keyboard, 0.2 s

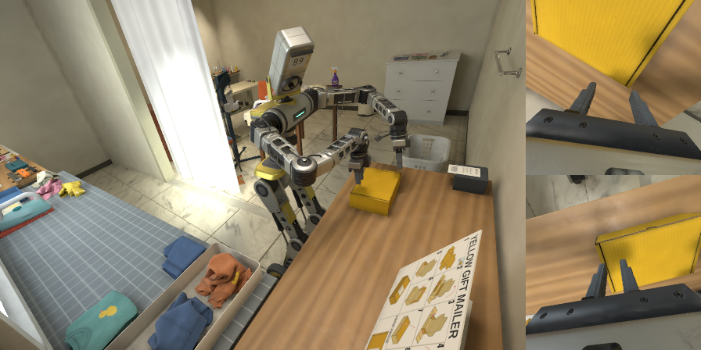R 325 630 902, 10 99 4, 58 -9 81, 24. L 535 639 995, 3 95 -30, 38 27 88, 60. Base. Camera 773, -8 52 85, 99 15 0

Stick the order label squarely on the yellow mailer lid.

R> d8 r12 s45 i2 l5 x24 L> d42 f2 w12 k14 q10 j1 x8
